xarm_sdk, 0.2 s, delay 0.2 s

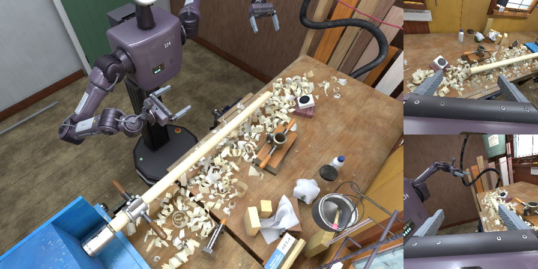R 369 -124 347, 3 100 -6, 98 -4 -18, 110. L 353 471 369, 76 -43 -49, -43 -90 12, 110. Camera 917 -548 1065, -41 41 -81, 71 70 0
right.set_servo_cartesian([369.0, -124.3, 347.1, -107.2, -78.9, 15.3])
right.set_gripper_position(850)
left.set_servo_cartesian([352.6, 471.0, 368.8, 166.1, -59.4, -13.6])
left.set_gripper_position(850)

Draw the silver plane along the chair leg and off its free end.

right.set_servo_cartesian([361.5, -204.2, 332.2, -101.2, -70.4, -4.4])
right.set_gripper_position(649)
left.set_servo_cartesian([353.3, 471.6, 368.1, 166.1, -59.4, -13.6])
